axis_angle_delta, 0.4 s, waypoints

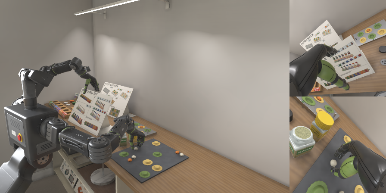R 424 -427 35, 0 0 -100, 99 -13 0, 33, tips 15 22 124, 24 70 125, 6 71 126, -10 40 66, -21 39 59. L 426 -12 317, 0 0 -100, -100 0 0, 96, tips 15 12 123, 21 -106 124, 4 -106 125, -13 -107 122, -28 -104 102. Base. Camera -457 -1135 645, 78 58 -25, 60 -80 3

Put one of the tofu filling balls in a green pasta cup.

right position: -0.1 0.1 -1.4; rotation: 0.24 -0.97 0.09 0.5; gripper: 0.7; thumb: 0.0 1.3 0.0; index: 0.0 -1.3 0.0; middle: 0.0 -1.4 0.0; ring: 0.0 0.0 0.0; little: 0.0 0.0 0.0
left rotation: -1.00 -0.05 0.01 0.1
base: 0.0 0.0 0.0
